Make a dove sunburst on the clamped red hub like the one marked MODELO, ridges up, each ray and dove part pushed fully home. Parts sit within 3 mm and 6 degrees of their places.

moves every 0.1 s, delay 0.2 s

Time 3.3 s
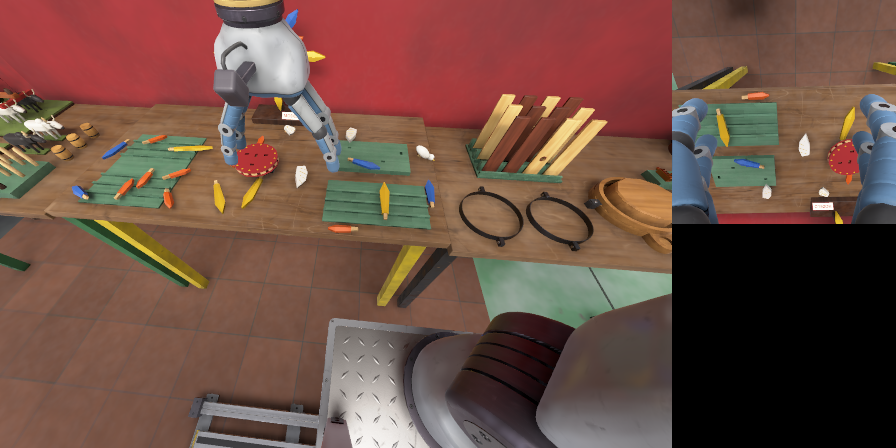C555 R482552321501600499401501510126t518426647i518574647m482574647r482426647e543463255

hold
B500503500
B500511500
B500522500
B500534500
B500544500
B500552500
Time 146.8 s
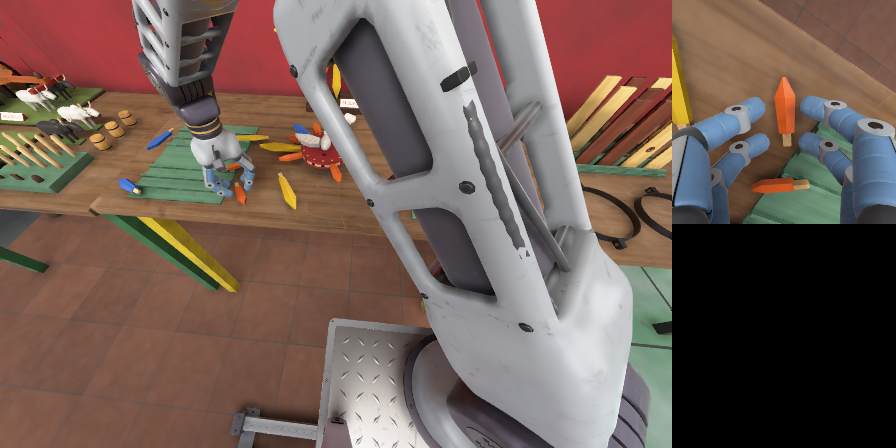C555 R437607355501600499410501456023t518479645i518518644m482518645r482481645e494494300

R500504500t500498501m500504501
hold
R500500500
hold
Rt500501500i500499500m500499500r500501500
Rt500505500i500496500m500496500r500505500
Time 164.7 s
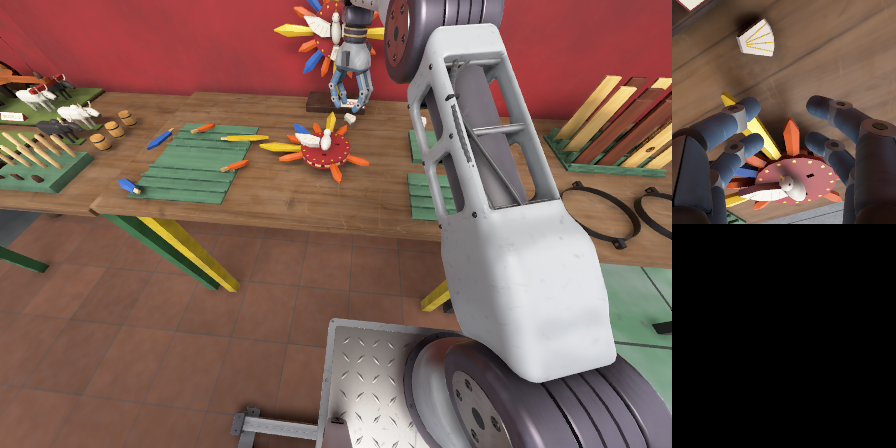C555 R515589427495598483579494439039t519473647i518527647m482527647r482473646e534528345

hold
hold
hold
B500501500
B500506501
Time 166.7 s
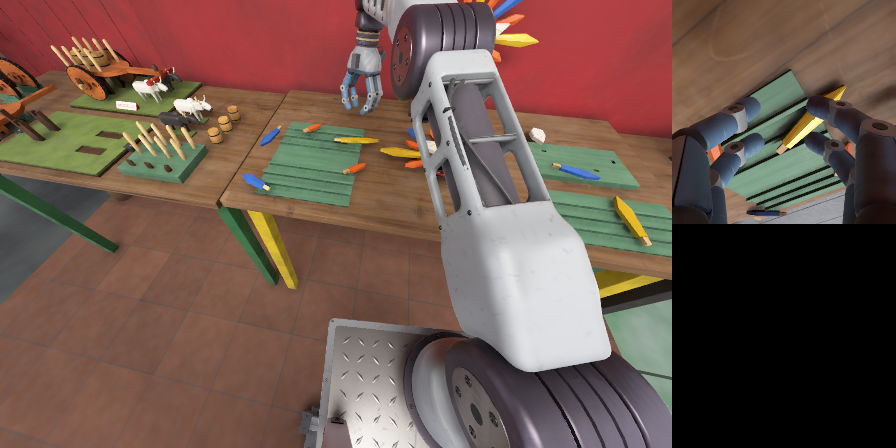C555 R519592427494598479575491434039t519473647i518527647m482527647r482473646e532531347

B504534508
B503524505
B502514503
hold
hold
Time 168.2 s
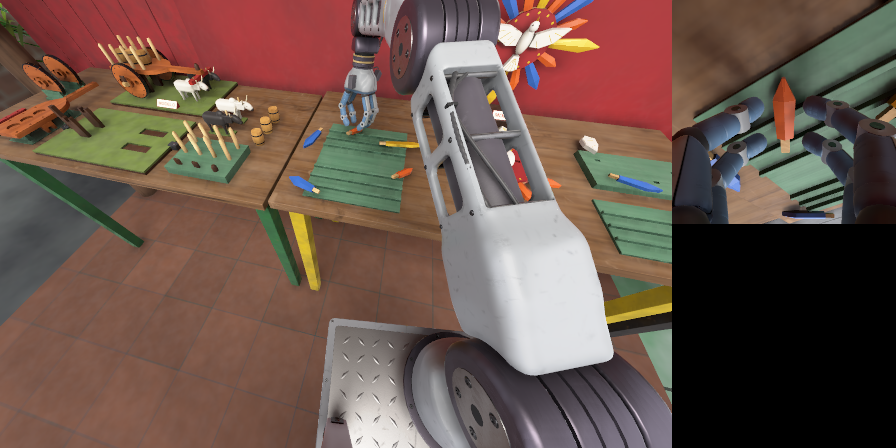C555 R518605423495598479575489434032t519476646i518524646m482524646r482476646e534527345

hold
hold
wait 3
R501499500
hold
R501500499
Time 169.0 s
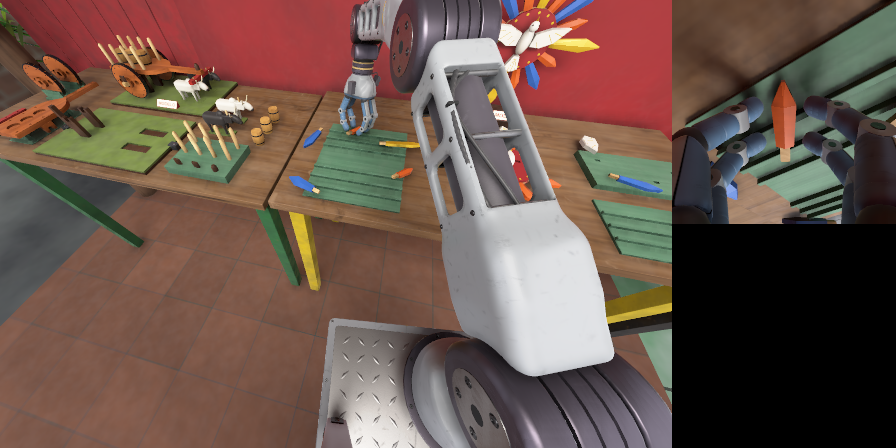C555 R518607423495598479575489434034t519475646i518525646m482525647r482475647e534527345

hold
R500500500
Rt500501501i500499501m500498500r500502500
Rt500504501i500496501m500494500r500505500
Rt500505500r500505500
Rt500506500i500494500m500494500r500505500
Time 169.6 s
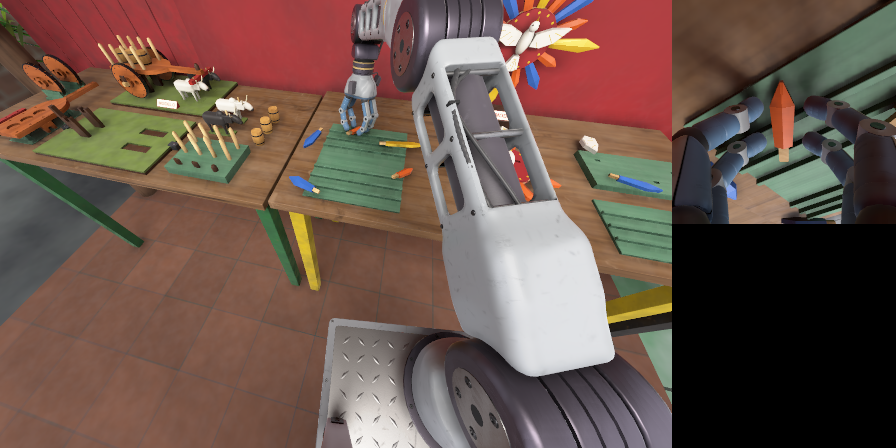C555 R518607423495598479575489434032t519476647i518524647m482523647r482476647e535527345

Rt500506500i500494500m500494500r500505500
Rt500506500i500494500m500494500r500505500
Rt500506500i500494500m500494500r500505500
Rt500501500i500499500m500494500r500505500
Rt500507497i500490496m500491497r500509497
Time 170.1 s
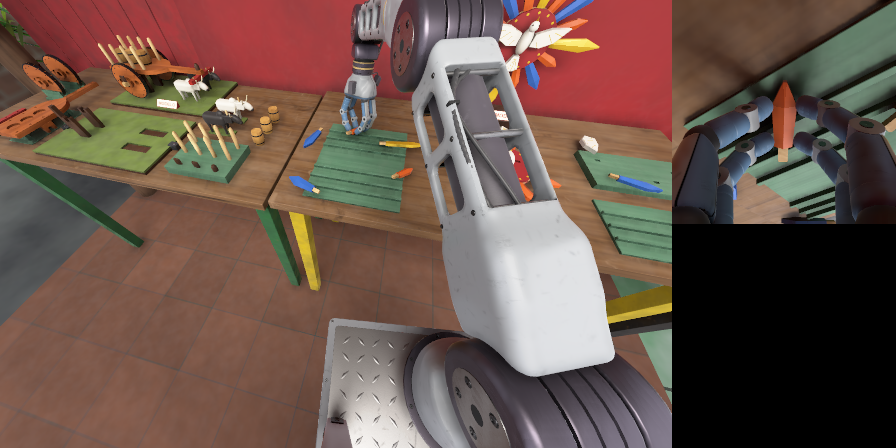C555 R518607423495598479575489434017t519484648i518518648m482515647r482483647e535527345

Rt500520490i500471486m500474486r500526487
Rt500530483i500459474m500461474r500539475
Rt500520489i500469482m500470481r500530482
R500502500t500521488i500469481r500531481
R500498500t500522488i500468481m500468480r500532481
R500491499t500522487i500467479m500467478r500533479
R503478496500498500500t500523487i500466479m500466478r500534479
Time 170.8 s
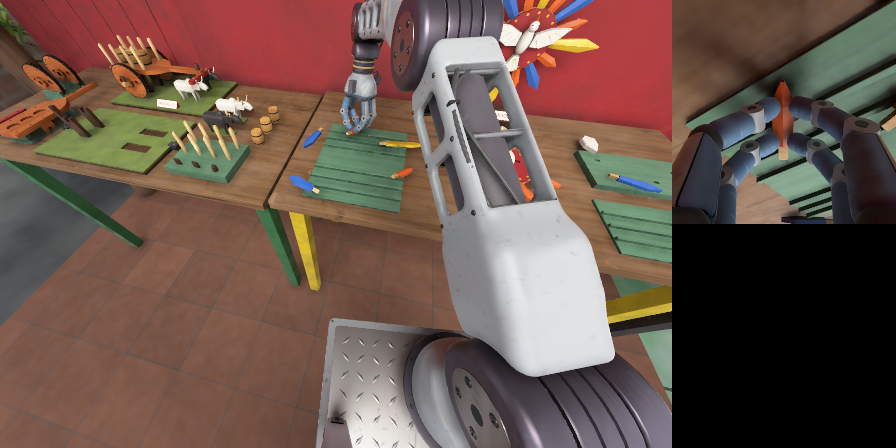C555 R518606423495598479575489434006t519490645i518512645m482510646r482488646e535527345

R508468491500494501500t500520489i500469482m500470481r500530482
R520471479502483503500
R530481468503471505500
R533490464504464506500t500522487i500467480m500468479r500532480
R531497467504460507500t500525485i500464476m500465475r500536476
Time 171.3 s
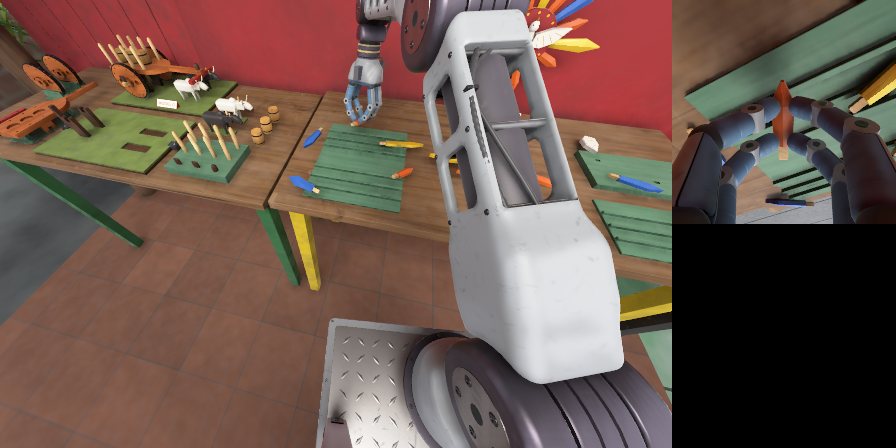C555 R524594417496598480585493448006t519490645i518512645m482510646r482488646e539510336

R530498468504459507500t500528482i500460472m500461471r500539472
R530499468504458506500i500459471m500460470r500540471
R529499468504458505500t500529481i500459470r500541470
R530499468504458505500m500460469
R530499468504458504500
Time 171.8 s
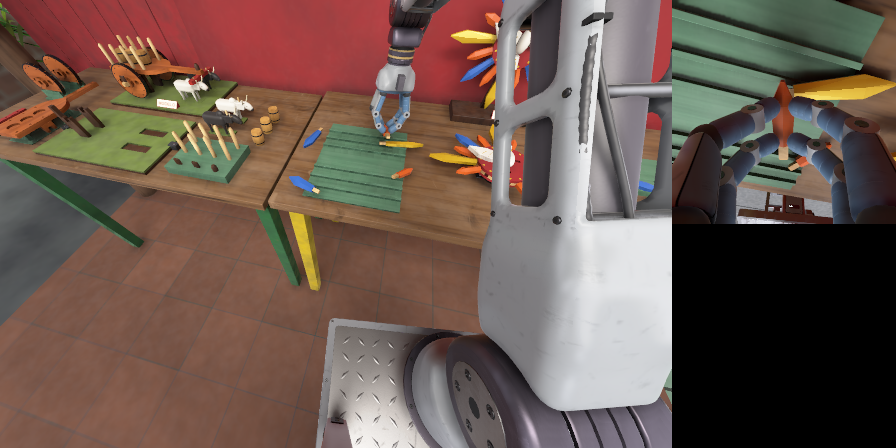C555 R540592399496599485598506520006t519490645i518512645m482510646r482488645e547491320

R530498468504458504500
R529499468503458503500
R530499468503458503500
R530499468503458503500
R530499468503458502500
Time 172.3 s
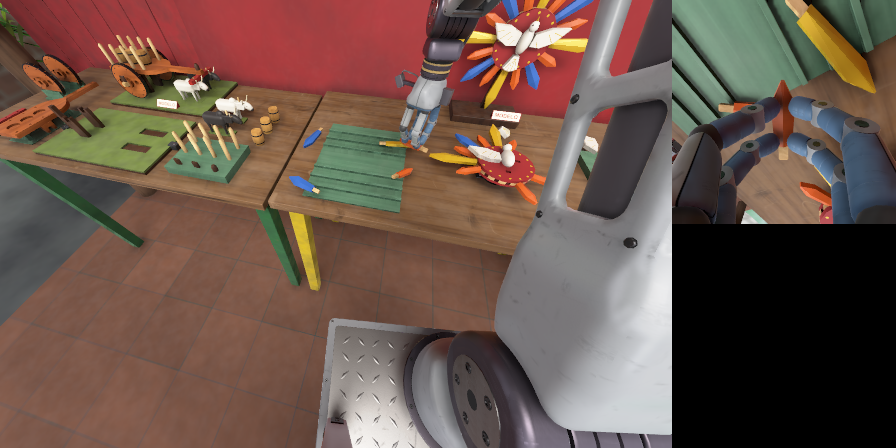C555 R556592382498600490556509583006t519490645i518512645m482510646r482488645e553480305

R529499468503458502500
R530499468503458501500
R530499468503458501500
R530498468502457500500
R531499467502457500500
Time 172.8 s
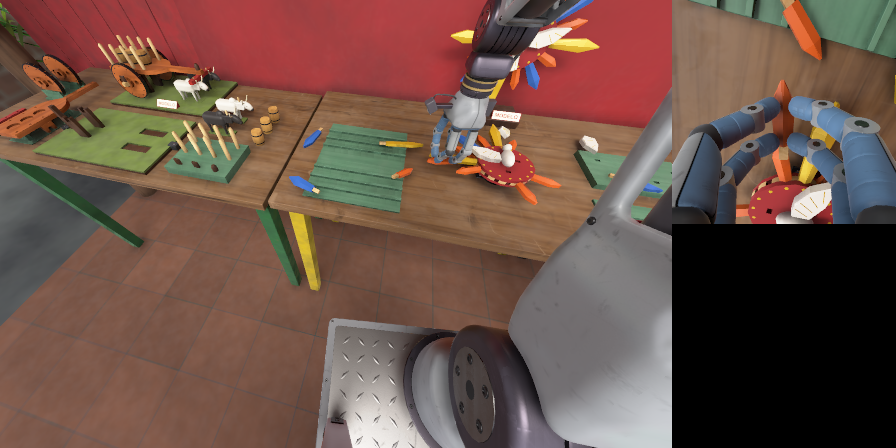C555 R572592364499600496481504598006t519490645i518512645m482510646r482488645e558472291

R532501466502459500500
R535507465502468499500
R535514468501478499500
R524517481500488499500
R511516494
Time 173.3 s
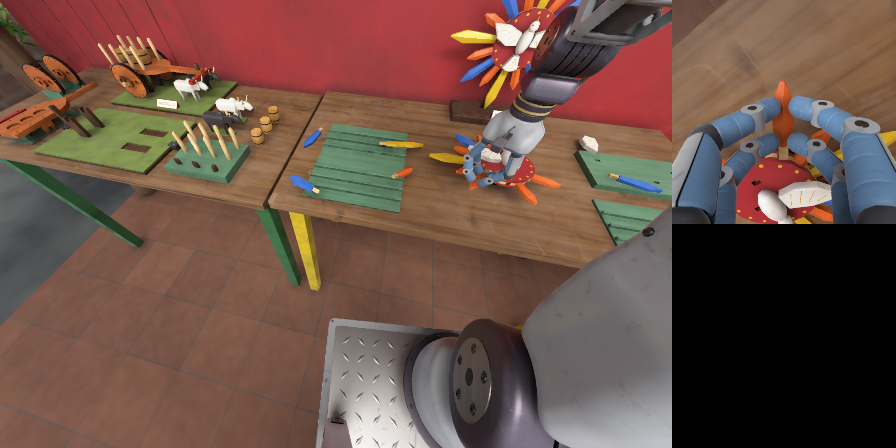C555 R590593346500600500424500565006t519490645i518512645m482510646r482488645e563469280

R503511500t500527484i500461474m500462473r500538474
R501506501t500521488i500468481m500469480r500531481
Rt500520489i500469482m500470481r500530482
hold
R500500500
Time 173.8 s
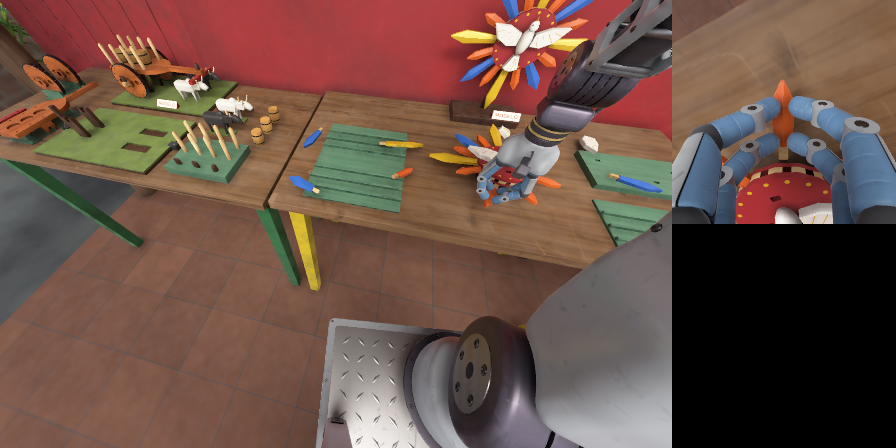C555 R594599343500600500419500559006t519490645i518512645m482510646r482488645e566470283

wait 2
R502500503500500501500
R503499506500499501500
R504499507500499501500
R504499507500499501500
R504500506
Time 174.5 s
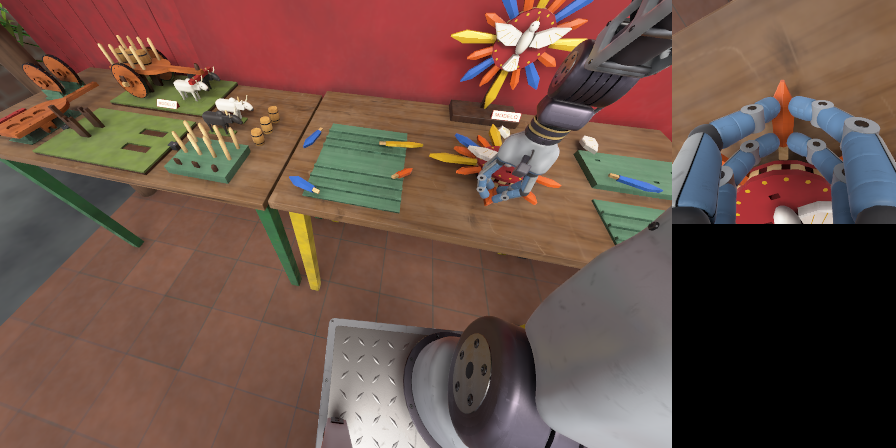C555 R595599345499600500419499559006t519490645i518512645m482510646r482488645e567471284

R502500505
R502500504
R503500504
R504500504
R504500505t500522487i500467480m500468479r500532480
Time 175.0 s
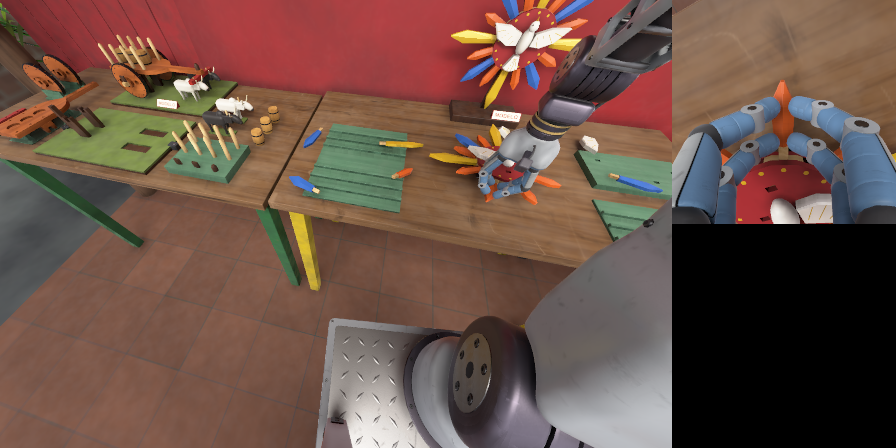C555 R597599348498600499419499558006t519490645i518512645m482510646r482488645e568472286

R504500506t500525485i500464476m500464475r500536476
R505500507t500527483i500460472m500461471r500539472
R505500507t500529481i500459470m500460469r500541470
R505499507
R505499507
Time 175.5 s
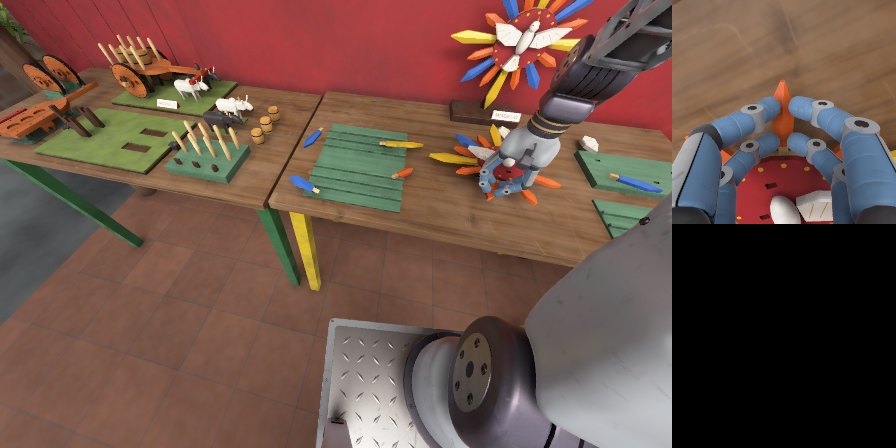C555 R598599350498600499419499558006t519490645i518512645m482510646r482488645e569472288

R506500508
R506500508
R505500507
R504500505
hold
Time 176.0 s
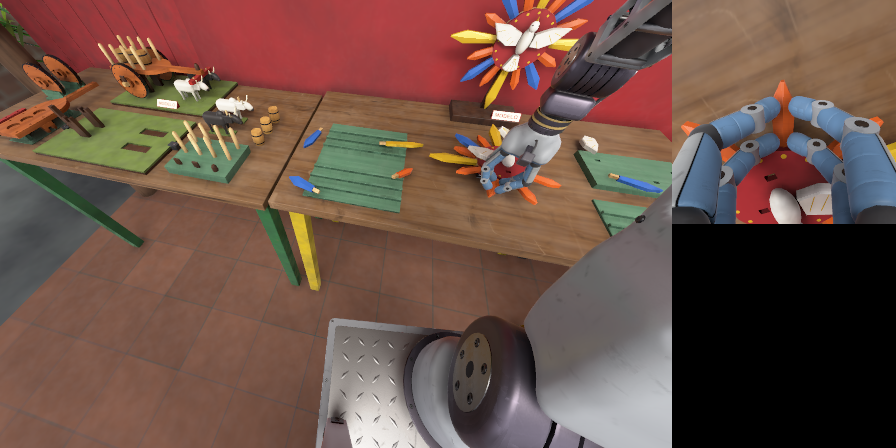C555 R600599352498600499419499558006t519490645i518512645m482510646r482488645e570473290

hold
R502500502t500525485i500463475m500464474r500537475
R501500501t500508495i500482490m500483490r500518490
R501499500t500488501i500508500m500510500r500492500
Rt500480502i500518501m500520501r500482501
Rt500478502i500522502m500524502r500479502
R500499500t500488501i500515502m500516502r500485502
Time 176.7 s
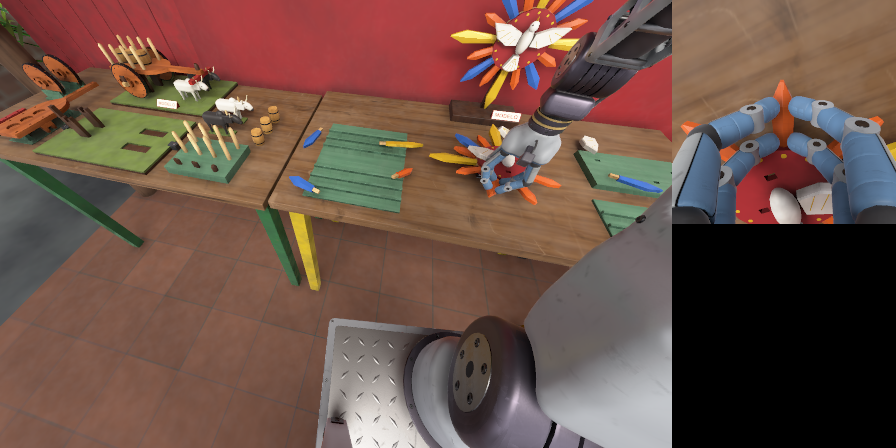C555 R600599352498600499419499558012t519485645i518513644m482512644r482486645e570473289

R500496500t500497500i500505500m500505500r500495500
R501491500
R508483498499501500500
R519478495499505500500
R535482491500516500500
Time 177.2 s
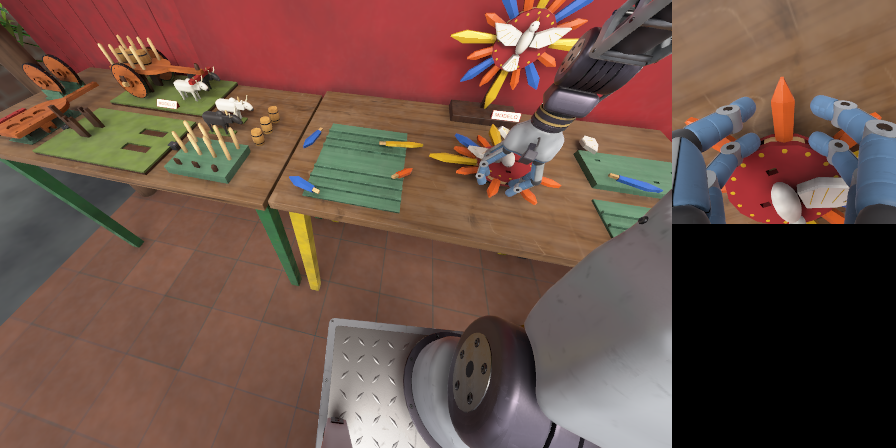C555 R601595351498600499419499559045t519469647i518530646m482531646r482469646e569472287

R548489488500527500500
R553494487500536499500
R552498487499541499500
R551499487499543499500
R551500487500543499500
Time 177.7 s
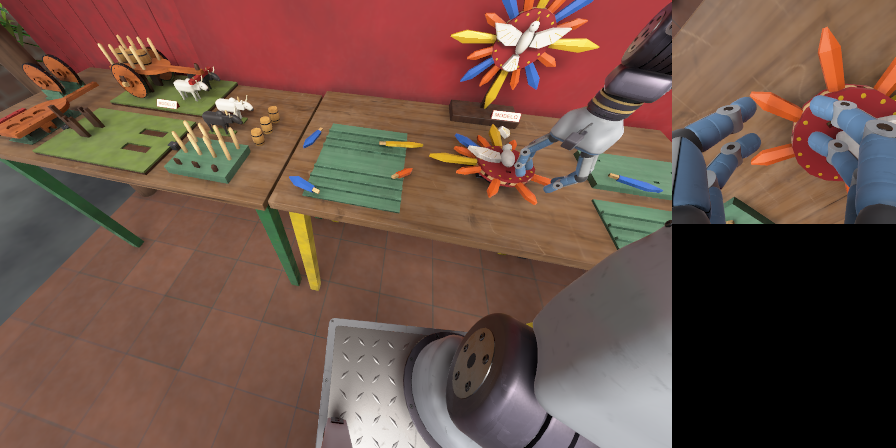C555 R622589346499600500452500587045t519469647i518530646m482531646r482469646e577473284

R551499487500542499500
R551499487500542499500
R551499487500543499500
R551500487500543499500
R551500487500543500500
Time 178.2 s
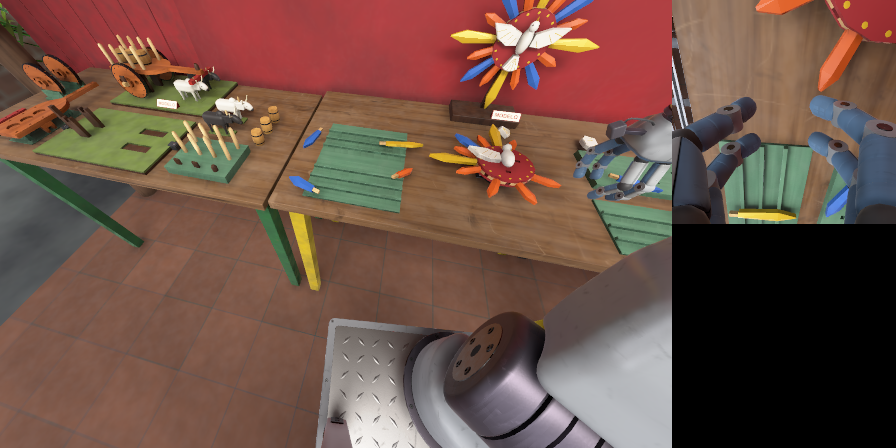C555 R650589339499600500528501596045t519469647i518530646m482530646r482469646e591478285

R551499487500543499500
R551499487500543499500
R551499487500543499500
R551500487501543499500
R551500487501542499500
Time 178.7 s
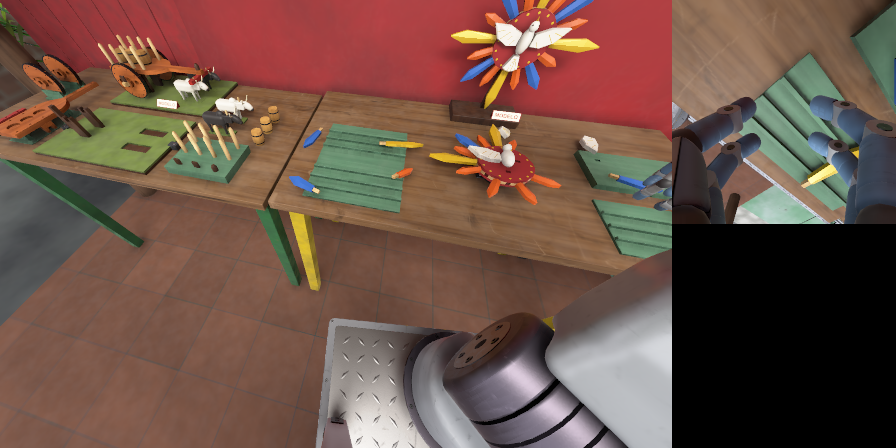C555 R680588331500600499592501539045t519469647i518530646m482530646r482469646e607488285

R553500487500538499500
R553502487500532499500
R544507489500520499500
R531510492500509499500
R515508496
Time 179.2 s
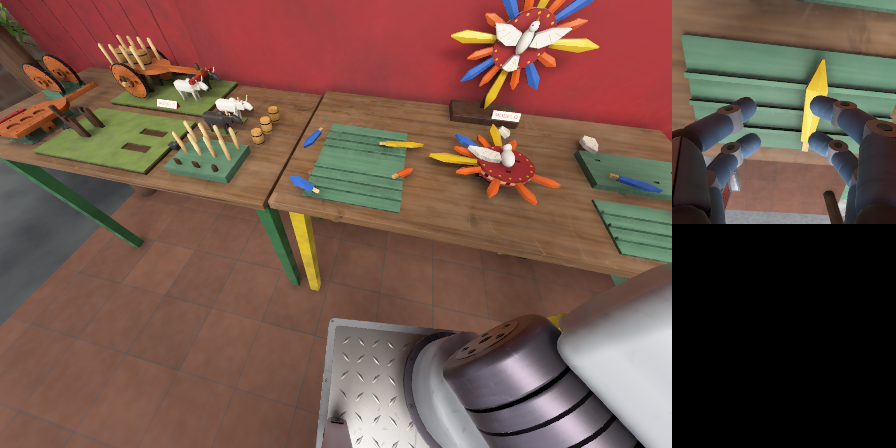C555 R705589325500600500598500480045t519469647i518530646m482531646r482469646e624503285

hold
hold
hold
R500512500501500501500t500502500i500499500m500499500r500501500
R500525499501500502500t500503500i500496500m500496500r500504500
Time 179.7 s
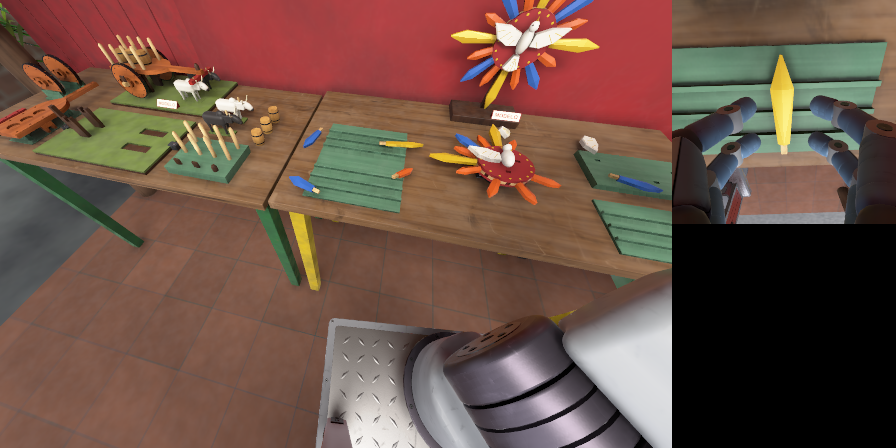C555 R710591323501600499597499476045t519469647i518530646m482531646r482469646e627506284

R500532499501501502500t500508498i500489498m500489498r500511498
R499530499501500502500t500501500i500499500m500499500r500501500
R499522500
R499512500t500496501i500505501m500505501r500495501
R500504500
